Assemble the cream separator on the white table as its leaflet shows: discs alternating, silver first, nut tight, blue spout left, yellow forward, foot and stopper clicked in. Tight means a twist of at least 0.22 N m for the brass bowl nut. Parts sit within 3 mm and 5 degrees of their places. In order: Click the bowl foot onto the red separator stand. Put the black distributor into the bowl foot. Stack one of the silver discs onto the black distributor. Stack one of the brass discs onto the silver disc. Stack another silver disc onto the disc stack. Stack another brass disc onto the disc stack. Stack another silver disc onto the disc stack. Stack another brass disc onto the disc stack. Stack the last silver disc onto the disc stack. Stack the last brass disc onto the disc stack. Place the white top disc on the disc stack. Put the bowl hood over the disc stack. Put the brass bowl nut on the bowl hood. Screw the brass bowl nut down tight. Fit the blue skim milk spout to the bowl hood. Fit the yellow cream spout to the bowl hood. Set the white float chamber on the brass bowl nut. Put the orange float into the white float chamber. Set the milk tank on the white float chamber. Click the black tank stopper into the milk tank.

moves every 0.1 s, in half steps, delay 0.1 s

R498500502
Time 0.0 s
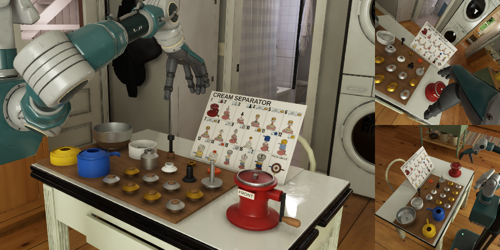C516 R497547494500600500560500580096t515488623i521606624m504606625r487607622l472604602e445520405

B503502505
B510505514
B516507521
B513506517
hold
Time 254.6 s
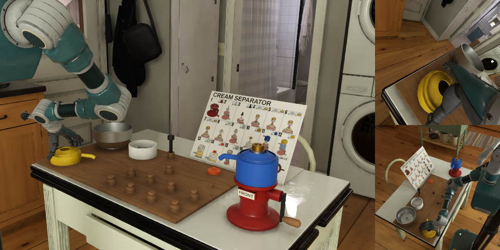C516 R378629601500600500526500597096t515464606i521629607m504630608r487631604l469625583e444563536

R498506498
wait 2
Rt491507506i502496504m500496505r499496505
Rt492515511m500495505r499493506
Rt493520513i502489506m499491505r498488507
Rt494516509i501488506m499489505r499488506
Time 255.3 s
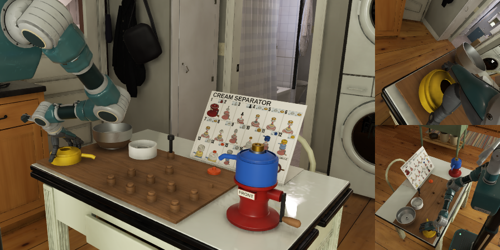C516 R378631601500600500526500597096t508470611i522626610m504627612r486628608l469625583e443564536

Rt494518507i500488506m500490505r499488505
Rt492517504i500491504m500491504r500488504
Rt492517503i499490504m500489504r500488504
Rt495514502i499489504m500488503r501488504
Rt498511502i499489504m500487503r501488504
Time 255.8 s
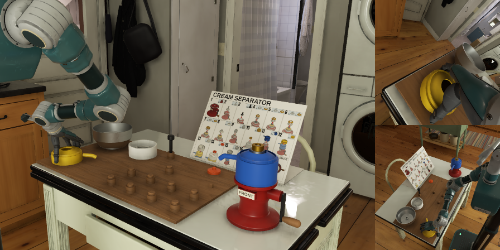C516 R378631601500600501526499597096t499486619i523613617m503618617r485616613l469625583e443564536

Rt499508502i499489504m501487503r501488503
Rt500507501i499488503m501487502
hold
R499502496
R503492493496502501500
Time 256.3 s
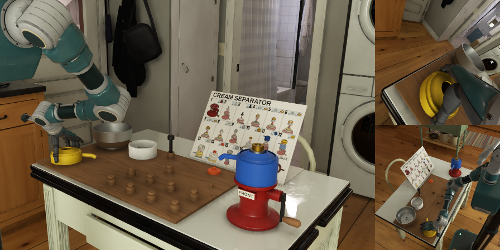C516 R378631601500600501526499597096t498483616i523604620m504610619r485609615l469625583e443564536

R510480490498506500500e513490504
R527468483500512500500
R548460473500518500500
R566454461500524498500
R577452455500530498500e557490467
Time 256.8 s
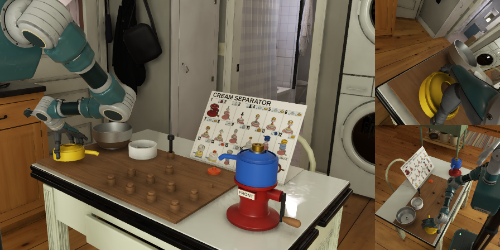C516 R384625597500600500534500594096t499482616i523604620m504609619r485608616l469625583e449563534

R581452452498532500500e558488465
R582452452498532498500e557488459
R582452450500532498500e555488455
R582454450500532498500e552486453
R582456450498532498500e550486452
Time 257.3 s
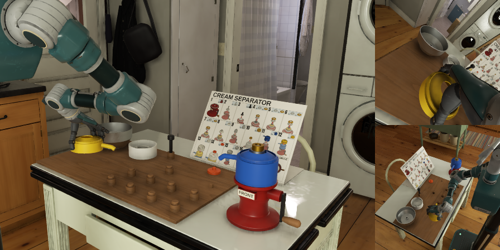C516 R407612585500600500560500580096t499482616i523604620m504609619r485608616l469625583e465560522

R582456452498532498500e548482450
R582456452500532498500e547480448
R582456450500534498500e545478445
R584458450498534498500e542476443
R584460450498532498500e541472439
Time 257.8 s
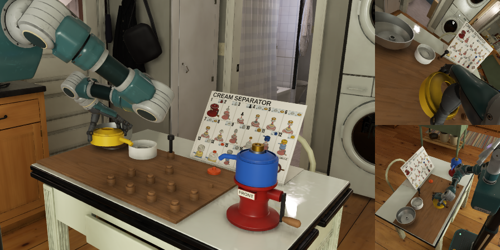C516 R431600571500600500581500558096t499482616i523604620m504609619r485608616l469625583e478555508

R582460450500532498500e539470438
R582460450500534498500e537466436
R584460450500534500500e534462433
R584460450500532500500e530458431
R584462450498532498500e526458432
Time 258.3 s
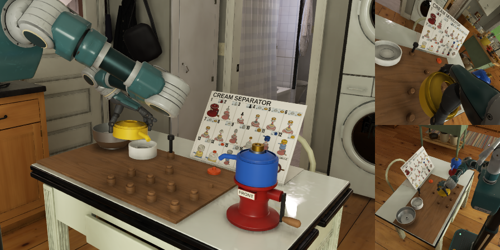C516 R455589558499600500595500530096t499482616i523604620m504609619r485608616l469625583e489546491

R584464450498534498500e522456433
R584464450500534498500e520452431
R586464449500534498500e516448432
R586466449500534498500
R586468449500534498500
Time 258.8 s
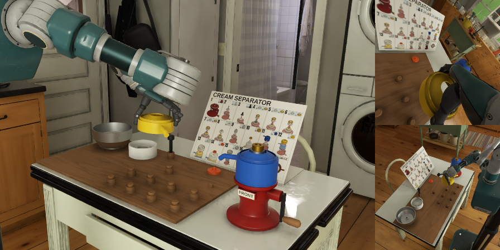C516 R479580544500600500600500498096t499482616i523604620m504609619r485608616l469625583e494534472

R586470449500534498500
R586470449500534498500
R588474447500534500500
R588476447500534500500
R588478447500534498500
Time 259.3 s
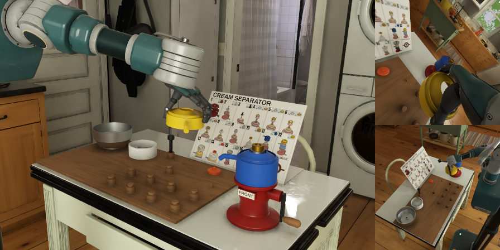C516 R504572530499600500594500466096t499482616i523604620m504609619r485608616l469625583e495522457

R588482447500534498500
R588488447498536498500
R590492446500536498500
R590502446500534498500
R588510447500534498500e503492504
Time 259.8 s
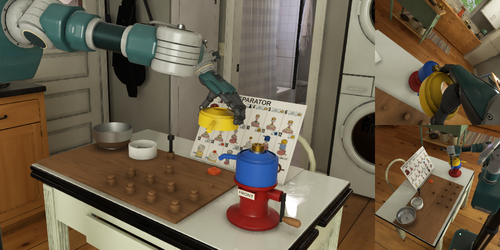C516 R530569516499600499578500437096t499482616i523604620m504609619r485608616l469625583e493515450

R580524450500532498500e504504511
R569534456500528498500e503518514
R551540468500522498500e503520518
R535538479500514498500
R516530489500508498500
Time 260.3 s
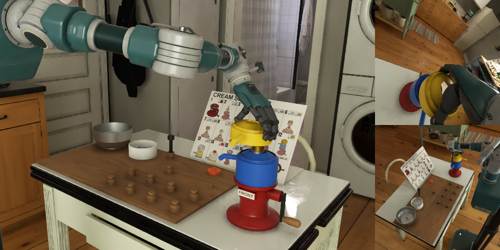C516 R551577504499600499558500418096t499482616i523604620m504609619r485608616l469625583e494517453

R505520493
R500508498500502498500
R498500498
hold
hold
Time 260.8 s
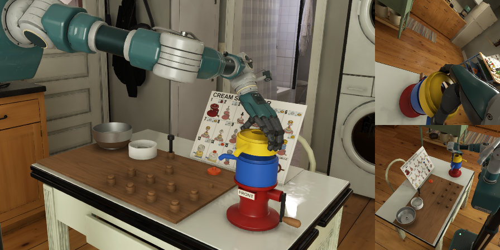C516 R554582502500600499554499416096t499482616i523604620m504609619r485608616l469625583e494519454

hold
hold
hold
R494496501
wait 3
R499498496497502496500
R499500494497504494500
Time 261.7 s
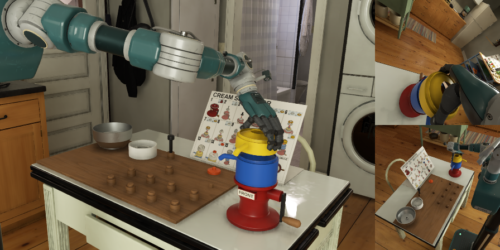C516 R554582502500600499554499416096t499482616i523604620m504609619r485608616l469625583e494519454

R499504494497504494500
R499506494497504494500
R497514496497502494500
R498520498
R496520499
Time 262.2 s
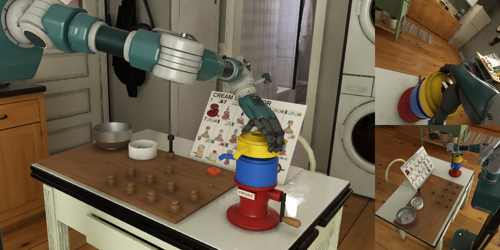C516 R555584501505600496551494414096t499482616i523604620m504609619r485608616l469625583e494520455

R496516499
R496508501
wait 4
Rt499505502i499497501m500496501r500497501
Rt500501500i500500501m500500501r500500501
Rt499499499i500501499m500501499r500501499
Rt499498499i500502498m500502498r500502498
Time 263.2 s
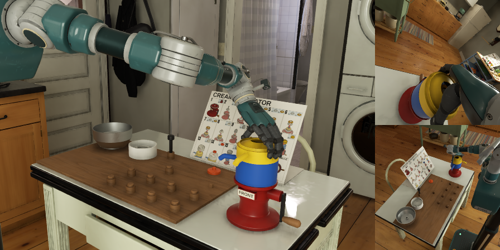C516 R554588501505600496551494414096t499482616i523605620m504610619r485608616l469625583e494522455

Rt501497500i500502498m500502498r500502498
R496492499t506496500i500503498m500503498r500503498
R496472499t510489494i499514493m500512493r501513494
R494452503t510485488i499518491m500515492r502515493
R483440517500494502500t513488491i498517492m500514493r502515493
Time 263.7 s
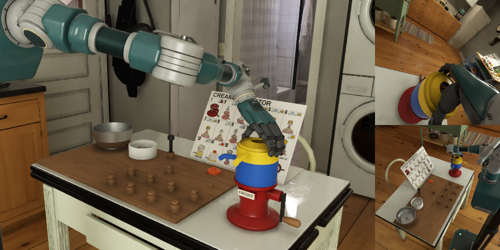C516 R554585501505600496551494414096t504475615i523610617m504615615r485614612l469625583e494521455

R468440535500484502500t508494496i499510495r501509496
R450452556498474502500t504498499i499505497m500504498r501505497
R435470575498466502500t505499499i500503498
R428486585498464502500t498500499
R428494585498464502500t499500499e507512527
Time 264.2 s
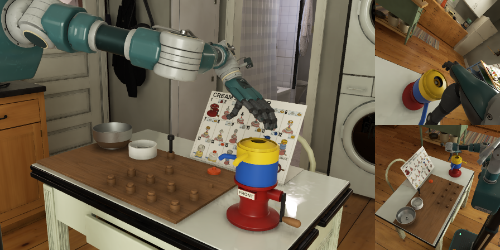C516 R546572510505600496563494423096t515463607i521628608m503629608r487630605l469625583e495519455

R427502585501462504500
R428506585501462504500
R428510585500462502500
R428512585500462502500
R428516585498464502500
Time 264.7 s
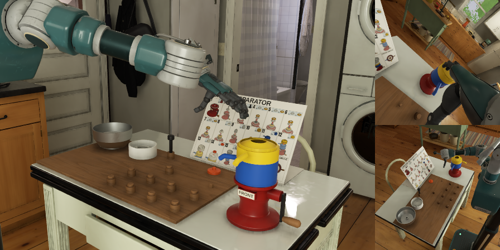C516 R525573536504600497588495453096t515463606i521629607m503630608r488630604l469625583e496524465

R428518583498464502500e500524555
R428520583500462502500e498520553
R428522583501462504500e496522554
R428526583501464504500
R430528582500464502500
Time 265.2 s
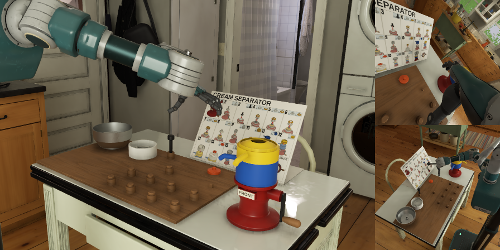C516 R506578559503600497599497487096t515463606i521629607m503630608r488630604l469625583e496532481

R432528582502464502500
R432530580502464502500
R431534578500464502500e482520556
R432536580500464502500e481516559
R432538580502466502500e476518557
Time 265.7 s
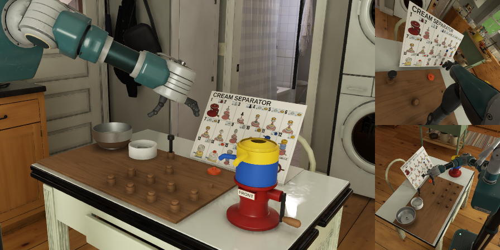C516 R487586581502600498598499522096t515463606i521629607m503630608r488630604l469625583e491539498

R433540578502466502500e472522556
R433544576502466502500e469522553
R435548575502466502500e467520553
R436554573502468502500e463520552
R440558570502470502500e460522548
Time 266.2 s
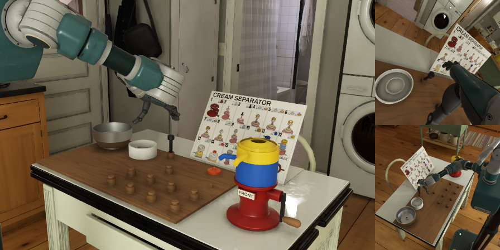C516 R469598603501600499585500552096t515463606i521629607m503630608r488630604l469625583e483544514

R445562563502472502500e458522545
R450564556502474500500e457522541
R461560544502480500500e463520531
R473552530502486502500e470518522
R485536515502492502500
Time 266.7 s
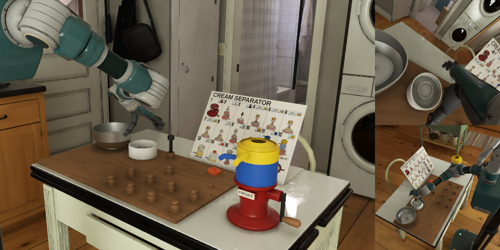C516 R454614620501600499569500572096t515463606i521629607m503630608r488630604l469625583e472550527

R491522506
R496510503
R498502500
hold
hold
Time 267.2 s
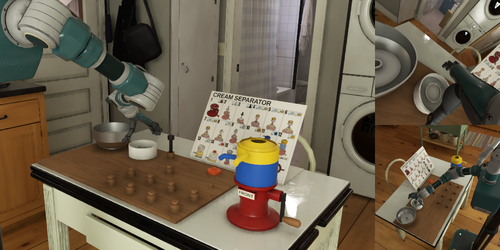C516 R452620623500600500566500575096t515463606i521629607m503630608r488630604l469625583e469552528

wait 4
R500500498
hold
R498500500
hold
R496502501
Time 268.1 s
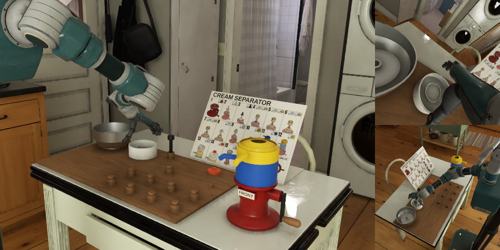C516 R453620623500600500567500575096t515463606i521629607m503630608r488630604l469625583e469552528

R496520499
R495538497
R497538496
R498528498
R498514500
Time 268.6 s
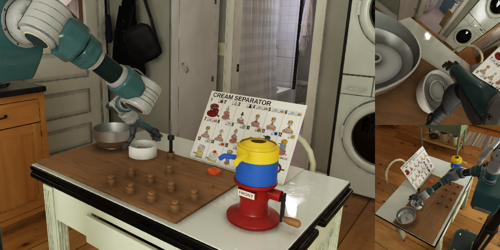C516 R452627622500600500567500575096t515463606i521629607m503630608r488630604l469625583e466555528

hold
R498498498
hold
Rt494503504i502496504m501496505r498496505
Rt491512510i501496504m500496505
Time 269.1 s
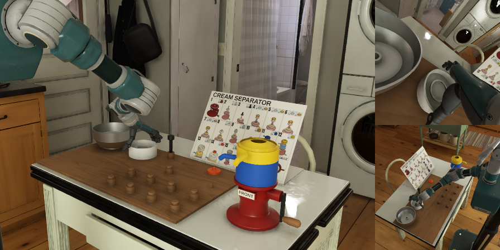C516 R452628622500600500567500575096t514463606i521629607m503630608r488630604l469625583e466555528

Rt492521513i501491506m500492505r498488506
Rt490516509i500488506m499490505r499488506
Rt492520508i500488506m500490505r500488506
Rt492517505i500489505m500491504r500488504
Rt491523503i500489504m500490504r500488504
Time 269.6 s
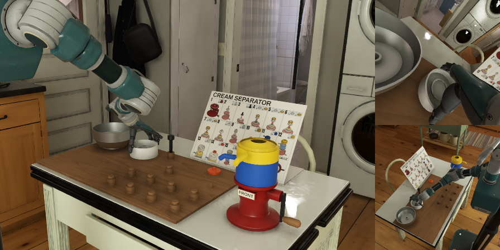C516 R452628622500600500567500575096t500484620i523616616m503619616r485617613l469625583e466555528

Rt492525502i500488504m500489503r500488504
Rt495523504i500488504r501488504
Rt500521505i500488503r501487504
Rt502516505i499487504m499489503r501485504
Rt503518505i499489503m499490502
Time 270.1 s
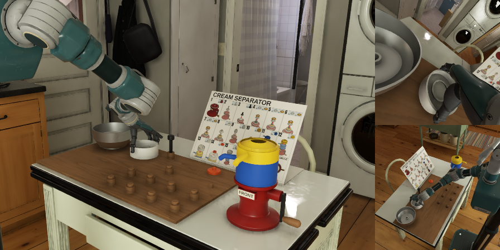C516 R453628623500600501567500575096t493489618i523612617m504617617r485615614l469625583e466555528

hold
R497498496
R497474496
R499444496e524476499
R506412491500502500500e538464495
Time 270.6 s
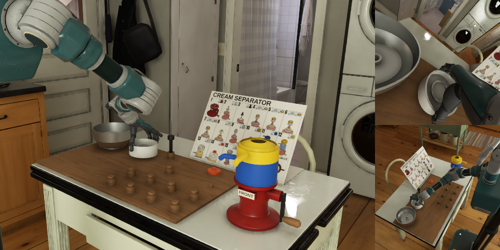C516 R452626622500600500567500575096t496487618i523610618m503615618r485613615l469625583e467555527

R515398481500504500500e544460486
R522396467498506500500e547462477
R531402458498508500500e549464466
R539410448500512500500e549464458
R546416440500514498500
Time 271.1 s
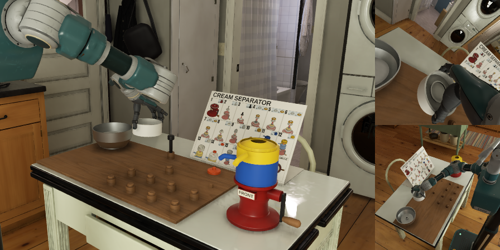C516 R459599614500600501571500571096t496487618i524610618m503614618r484612615l469625583e479545522

R551426433498514498500
R554432429498514500500
R555438424498516500500
R558444422500516500500e536464430
R560452419500518500500e533464425
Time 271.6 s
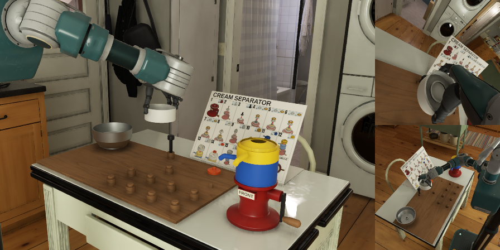C516 R473582597500600500579500561096t496487618i524610618m503614618r484612615l469625583e490537506

R562456419500518500500e526466422
R562460417498518498500e521466419
R561464415498518498500
R561468415500518500500
R563472415500518500500
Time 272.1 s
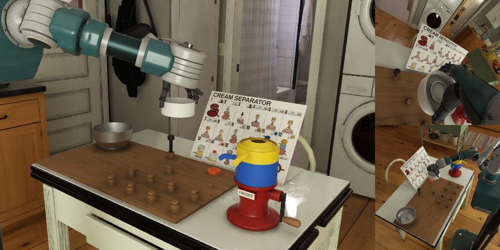C516 R491571575501600500588499547096t496487618i524610618m503614618r484612615l469625583e497527484

R565474414500518500500
R565476414498518498500
R565480414498518498500
R563484415500518498500
R563486413500520500500
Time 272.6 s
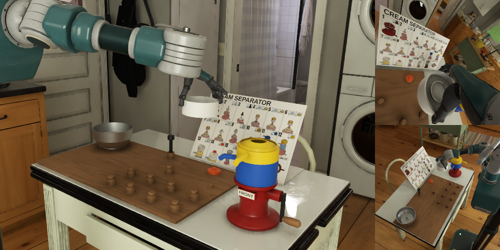C516 R511564549501600500596499529096t496487618i524610618m503614618r484612615l469625583e496517460

R565488412500520500500
R567492412500520498500
R565496412500518498500
R565498412500518498500
R565502412500518498500
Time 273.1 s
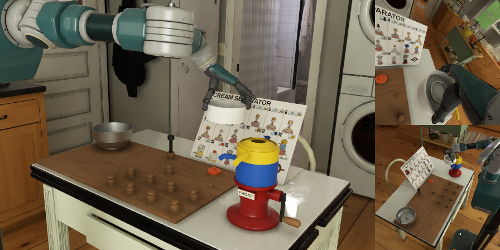C516 R530563525501600500599499512096t496487618i524610618m503614618r484612615l469625583e490506441

R562508417500518498500
R557514422502518498500
R545518437502514500500
R533518451500510500500
R521514470500506498500
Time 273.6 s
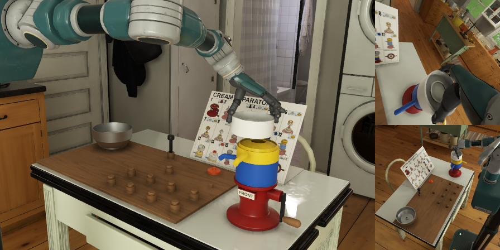C516 R545567506501600500600499497096t496487618i524610618m503614618r484612615l469625583e484498432

R509510484500504498500
R503504493
hold
hold
hold
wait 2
